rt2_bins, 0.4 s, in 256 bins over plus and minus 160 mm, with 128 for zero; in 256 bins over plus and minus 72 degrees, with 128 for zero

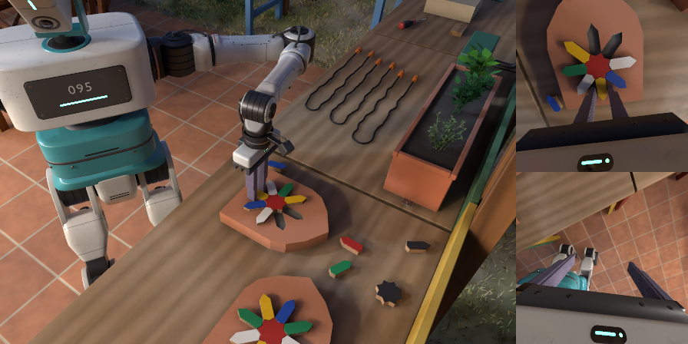R 320 -240 1155, 0 0 -100, 0 -100 0, 128. L 342 336 871, 0 0 -100, 54 -84 0, 28. Base. Camera 984 56 1620, -66 29 -70, 39 92 1

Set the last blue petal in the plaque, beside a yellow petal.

0 128 128 128 128 128 128 0 114 144 153 128 128 132 175 128 128 128
